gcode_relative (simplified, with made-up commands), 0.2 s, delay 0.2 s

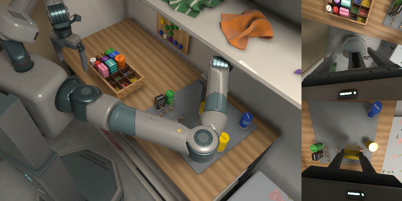R 437 -613 213, 0 0 -100, -53 -85 0, 59. L 284 11 339, 0 0 -100, 0 -100 0, 128. Base. Camera -333 -711 1177, 55 28 -79, 46 -89 0

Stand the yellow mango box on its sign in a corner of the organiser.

T1 G91 G1 X0.5 Y45.6 Z-2.5 A-0.1 B0.0 C0.8 S56.4
